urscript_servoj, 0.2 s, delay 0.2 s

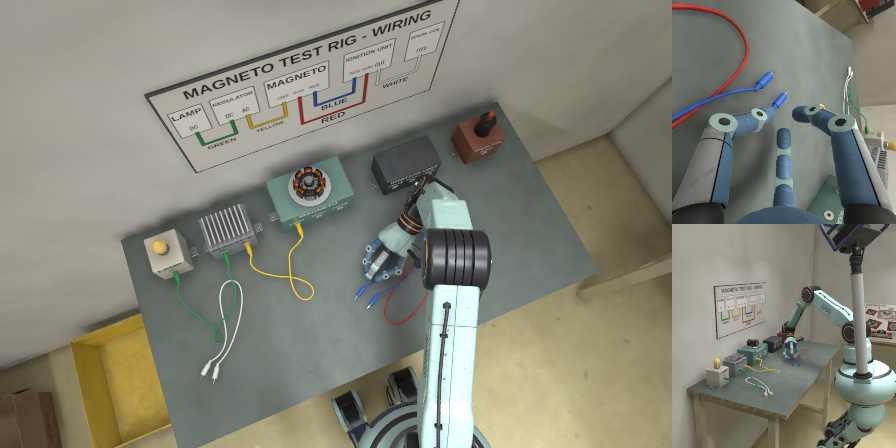R joints 26 49 89 -149 -85 77, 374 -71 866, -38 72 -58, 63 66 40, 23, tips 0 -19 146, 17 10 146, -17 9 146. Torso joints 259. Base. Camera 179 115 2003, 29 -13 -95, -38 -93 1
servoj([0.4591, 0.8530, 1.5559, -2.5989, -1.4837, 1.3399])
rq_move(214)
set_thumb([0.000, -0.019, 0.146])
set_index([0.017, 0.010, 0.146])
set_middle([-0.017, 0.009, 0.146])
set_torso([0.259])
set_base([0.000, 0.000, 0.0000])

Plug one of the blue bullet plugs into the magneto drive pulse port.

servoj([0.4398, 0.8353, 1.6595, -2.5629, -1.4009, 1.3144])
rq_move(215)
set_middle([-0.016, 0.010, 0.146])
set_base([0.000, 0.000, -0.0002])
